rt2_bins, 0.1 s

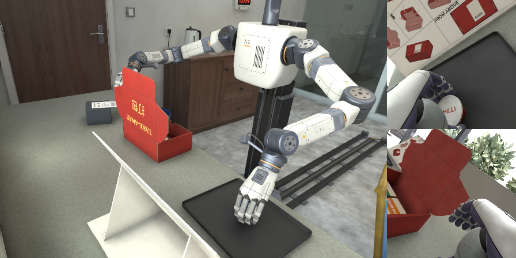R 636 -270 943, 36 34 -87, 64 58 50, 65, tips 15 7 124, 21 86 125, 4 86 125, -13 87 122, -27 89 109. L 641 470 821, 0 1 -100, -99 -17 0, 49, tips 15 -13 125, 21 -77 125, 4 -77 125, -12 -77 121, -27 -80 109. Base. Camera 1162 823 1366, -58 -69 -44, -78 62 6

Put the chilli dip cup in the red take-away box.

0 128 128 128 128 128 128 83 128 128 128 128 128 128 128 128 128 128 128 128 128 128 128 128 128 128 128 128 128 145 128 127 128 128 129 128 128 129 128 128 129 128 128 129 128 128 128 128
